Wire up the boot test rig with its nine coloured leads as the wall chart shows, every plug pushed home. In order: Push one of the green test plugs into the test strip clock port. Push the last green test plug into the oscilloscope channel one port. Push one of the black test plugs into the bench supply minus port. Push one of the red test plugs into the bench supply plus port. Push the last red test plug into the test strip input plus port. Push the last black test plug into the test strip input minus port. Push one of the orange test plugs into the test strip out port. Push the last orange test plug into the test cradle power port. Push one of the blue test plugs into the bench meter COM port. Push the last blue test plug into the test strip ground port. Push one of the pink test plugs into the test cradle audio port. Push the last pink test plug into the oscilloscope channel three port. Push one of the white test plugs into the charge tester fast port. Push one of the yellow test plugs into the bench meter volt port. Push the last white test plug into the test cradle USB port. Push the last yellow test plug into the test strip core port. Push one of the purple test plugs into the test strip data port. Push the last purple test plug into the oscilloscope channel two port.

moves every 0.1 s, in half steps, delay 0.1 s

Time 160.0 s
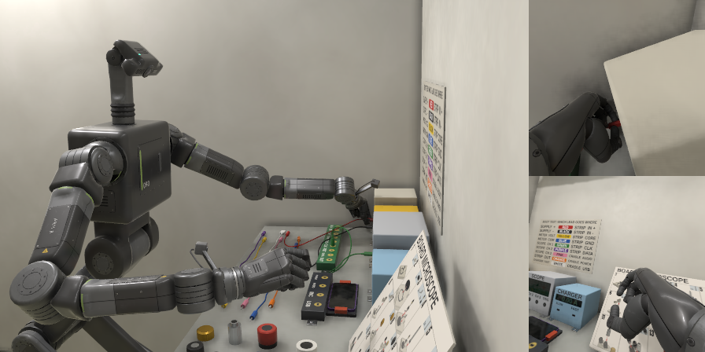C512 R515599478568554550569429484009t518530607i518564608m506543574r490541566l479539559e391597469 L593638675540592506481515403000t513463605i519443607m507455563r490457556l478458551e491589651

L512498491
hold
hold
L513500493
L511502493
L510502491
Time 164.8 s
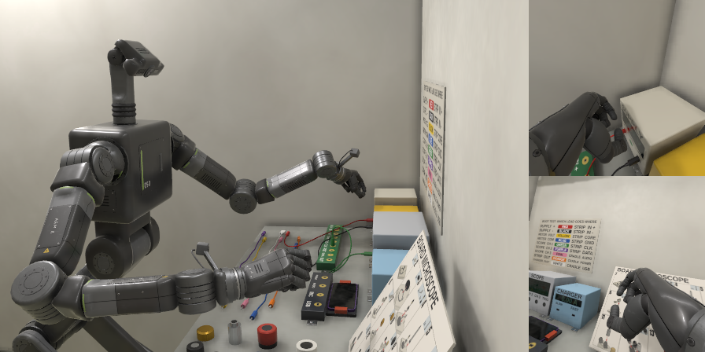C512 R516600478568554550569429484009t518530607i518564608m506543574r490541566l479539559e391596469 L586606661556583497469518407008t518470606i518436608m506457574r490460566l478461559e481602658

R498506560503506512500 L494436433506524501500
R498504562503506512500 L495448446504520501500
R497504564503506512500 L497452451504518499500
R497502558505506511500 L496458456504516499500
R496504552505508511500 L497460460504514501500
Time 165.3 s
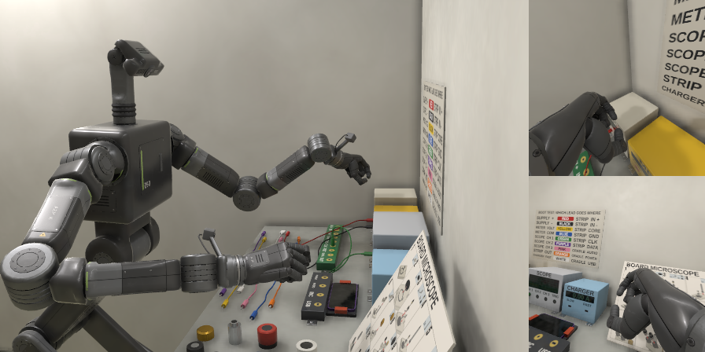C512 R516602493565560548574437478009t518530607i518564608m506543574r490541566l479539559e391583461 L585591644554583490451523416008t518470606i518436608m506457574r490460566l478461559e484599654

R495506548502508510500 L497464464502514501500e515482494
R494508553503506512500e525474492 L496462464502514500500
R494510571504508516500 L495452452504516501500
R496512594504510518500 L494434433506522501500
R497514606505512521500 L494428423506526501500
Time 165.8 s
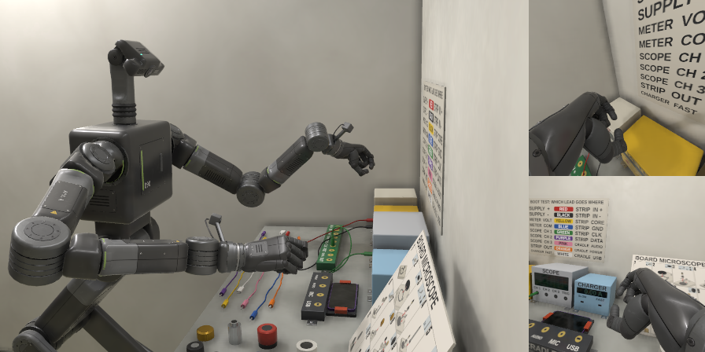C512 R515604508561564546579446470009t518530607i518564608m506543574r490541566l479539559e399570457 L584580631552584486439525425008t518470606i518436608m506457574r490460566l478461559e488594650

R497516608506512523500 L494428423506528501500
R497514608505512521500e583532529 L493426421506528501500
R497512606505512521500e589536538 L494426423508526500500e529440483
R497512608505512521500e595542551 L493426421508528500500e528432487
R497514606505512521500e594544564 L492426426506528501500e526428490
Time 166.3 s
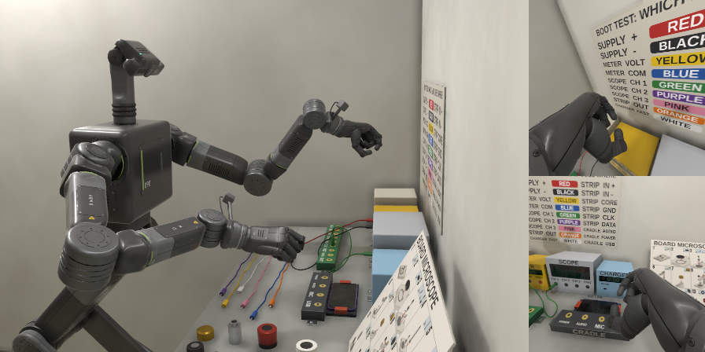C512 R514608536553573543583465458009t518530607i518564608m506543574r490541566l479539559e419578463 L583561609547586480423530444008t518470606i518436608m506457574r490460566l478461559e496581642

R497512608505512521500e594544574 L492424424506528501500e522426478
R497512606505512521500e590542585 L494426425506526501500e516430465
R496512604507514521500e584536593 L494428423506526501500
R497512606507514521500e578532603 L493424419506528501500
R499512605505512521500e567528607 L492426422506526501500
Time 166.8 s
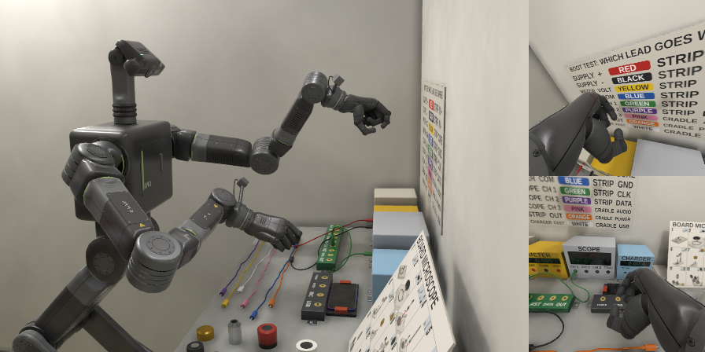C512 R513613564542580542583484447009t518530607i518564608m506543574r490541566l479539559e444589484 L582542588541588475411532467008t518470606i518436608m506457574r490460566l478461559e501562635

R497514606505512521500e560522611 L492428424506526499500
R496514604507512521500e555506608 L494434432506524499500
R498512601507512519500e546502606 L494442440506520499500
R499510589504512518500e530504598 L495452452504516499500e486434477
R496510579504510516500e519506588 L495464462502514500500e489442488
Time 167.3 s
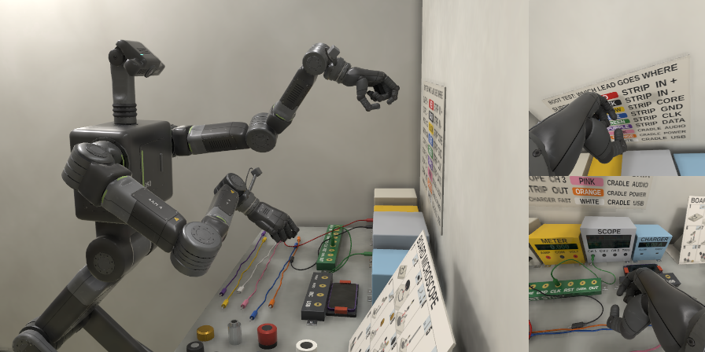C512 R512617592531585543578503437009t518530607i518564608m506543574r490541566l479539559e459594513 L580524569534590472406533490008t518470606i518436608m506457574r490460566l478461559e499542622

R496506563503508514500e518492566 L495476481e493464496
R497506548502506510500e519480545 L496492493500502500500
R498502527503502505500e514482523
R498498511
R498498500500500500500
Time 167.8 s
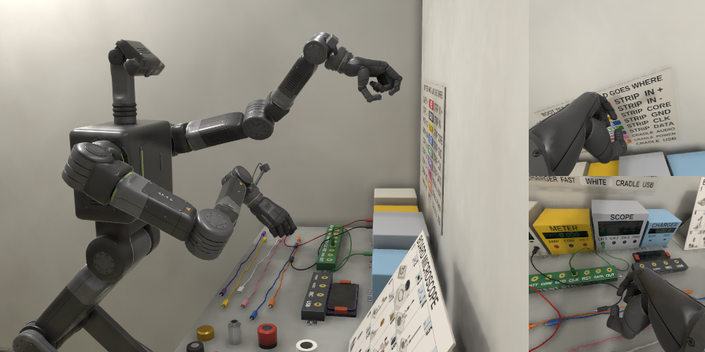C512 R512620608524587543572514432009t518530607i518564608m506543574r490541566l479539559e464591529 L580519563532590471405532496008t518470606i518436608m506457574r490460566l478461559e497533620

hold
hold
hold
R498498499
R497498497 L495498497
hold
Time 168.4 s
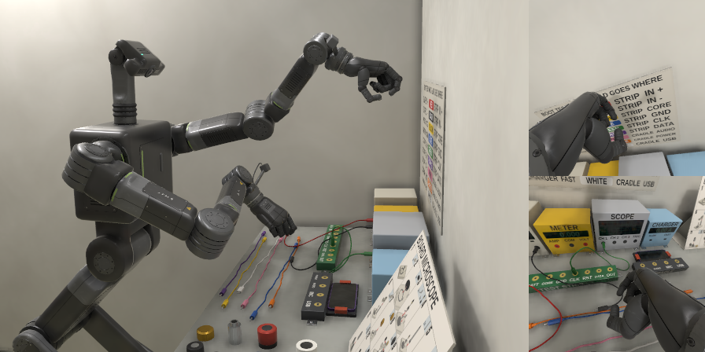C512 R512620608524587543572514432009t518530607i518564608m506543574r490541566l479539559e464591529 L580520563532590471406532496008t518470606i518436608m506457574r490460566l478461559e497533620

hold
hold
B501502503
B502510514
B505523531
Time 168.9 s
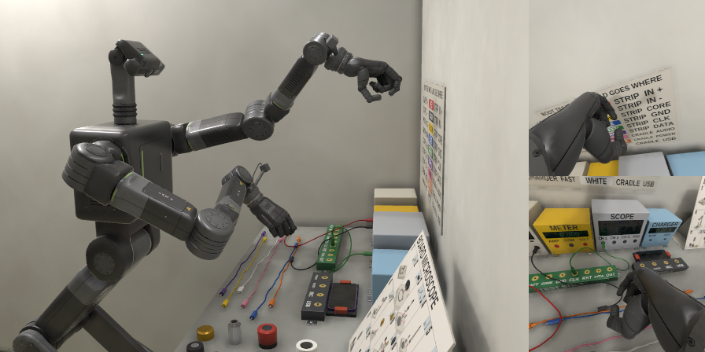C512 R512620608524587544572514432009t518530607i518564608m506543574r490541566l479539559e464591529 L580520564532590471406533496008t518470606i518436608m506457574r490460566l478461559e497533621

B507535548
B508544559
B509547564
B509545561
B507537551
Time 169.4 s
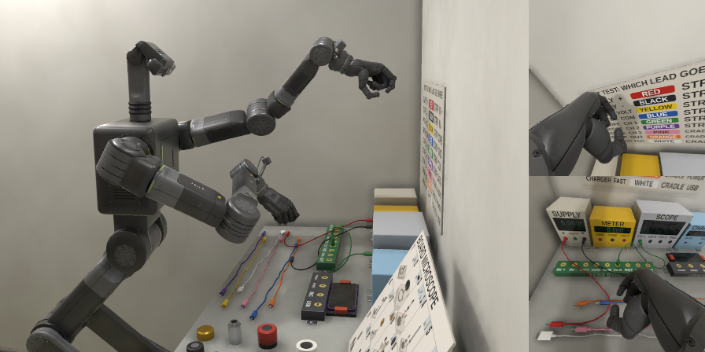C512 R515620646516587547583514446009t518530607i518564608m506543574r490541566l479539559e481591560 L590520615537590477408532479008t518470606i518436608m506457574r490460566l478461559e498534656

B505527537
B502513519
hold
R500498492
hold
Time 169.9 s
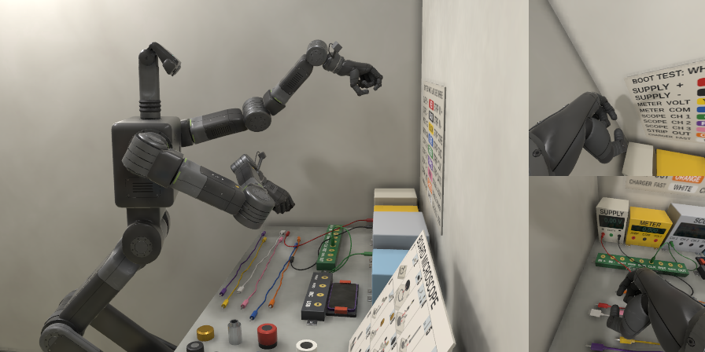C512 R512620670511587548589513456009t518530607i518564608m506543574r490541566l479539559e489592580 L590520647539590481411532469008t518470606i518436608m506457574r490460566l478461559e494533676

hold
hold
hold
L496496498
hold
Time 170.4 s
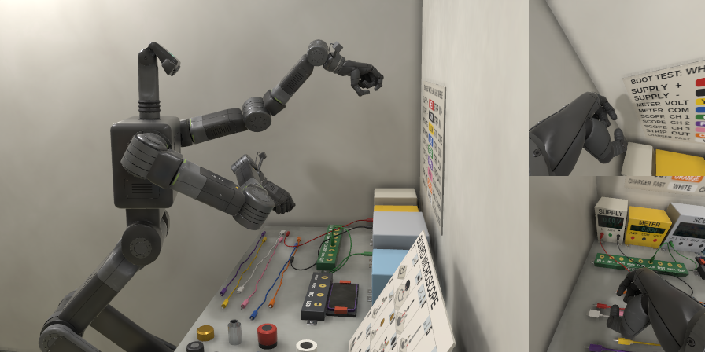C512 R512620669511587548589514456009t518530607i518564608m506543574r490541566l479539559e489591580 L590520647539590482411532469008t518470606i518436608m506457574r490460566l478461559e495533677

hold
R502514504500496500500e506492496
R505532510500492500500e510486495
R509542513500490500500e504494494
R509542513500490500500e498504496
